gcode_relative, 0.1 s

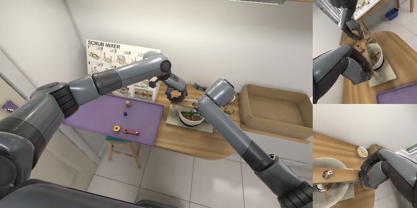R 586 -169 151, 0 -1 -100, 83 -56 0, 23, tips 17 26 123, 25 67 125, 6 66 125, -13 41 58. L 595 20 150, -2 1 -100, -11 99 2, 23, tips 18 -27 123, 25 -66 125, 6 -67 123, -13 -42 60. Base. Head 11 53. Camera 124 15 715, 59 12 -80, 20 -98 0

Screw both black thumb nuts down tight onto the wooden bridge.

T1 G91 G1 X-0.4 Y0.3 Z-0.2 A0.3 B0.0 C10.1 S28.6
T1 M100 (thumb) 0.0 -2.4 0.1
T1 M100 (index) 0.0 1.4 -0.1
T1 M100 (middle) 0.0 1.3 -0.1
T2 G91 G1 X0.2 Y-0.1 Z0.3 A0.1 B-0.3 C10.1 S27.5
T2 M100 (thumb) 0.0 2.1 0.1
T2 M100 (index) 0.0 -1.5 -0.1
T2 M100 (middle) 0.0 -1.7 -0.2
